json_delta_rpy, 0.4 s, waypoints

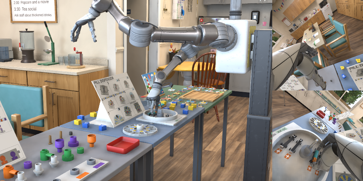R 532 -10 44, 0 0 -100, 5 100 0, 29, tips 13 18 134, 17 79 136, 7 48 68, -11 47 60. L 779 379 510, 0 0 -100, -98 -17 0, 104, tips 9 10 133, 25 -112 135, 6 -113 135, -11 -113 131. Base. Camera -314 1921 600, 44 -88 -20, -89 -45 0

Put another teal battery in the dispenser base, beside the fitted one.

{"right": {"position": {"x": -0.3, "y": -0.4, "z": 0.9}, "rotation": {"roll": 0.0, "pitch": 0.1, "yaw": -0.5}, "grip": 0.29, "thumb": {"thumb_x": 0.0, "thumb_y": -1.1, "thumb_z": 0.0}, "index": {"index_x": 0.0, "index_y": 1.1, "index_z": 0.0}, "middle": {"middle_x": 0.0, "middle_y": -0.2, "middle_z": 0.0}, "ring": {"ring_x": 0.0, "ring_y": 0.1, "ring_z": 0.0}}, "left": {"position": {"x": 0.3, "y": -0.1, "z": -0.1}, "rotation": {"roll": 0.1, "pitch": 0.0, "yaw": 0.0}}, "base": {"forward": 0.1, "left": -0.1, "turn_left": 0.0}}
